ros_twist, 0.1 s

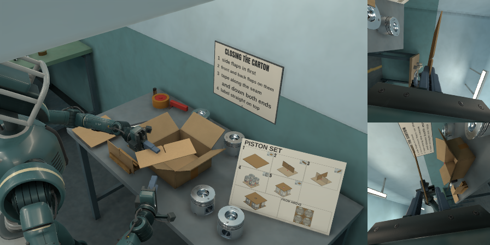R 434 -136 293, 51 86 0, 0 0 -100, 33. L 490 -4 324, 43 -90 -6, -8 -11 99, 2. Base. Camera 166 -1094 1228, 31 77 -56, 92 -39 -2

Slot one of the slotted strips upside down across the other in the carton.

right_twist: {linear: {x: 0.000, y: 0.000, z: 0.000}, angular: {x: 0.00, y: 0.00, z: 0.00}}
right_gripper: {position: 0.033}
left_twist: {linear: {x: 0.011, y: -0.099, z: -0.088}, angular: {x: -0.26, y: 0.23, z: 0.25}}
left_gripper: {position: 0.000}
cmd_vel: {linear: {x: 0.000, y: 0.000}, angular: {z: 0.00}}
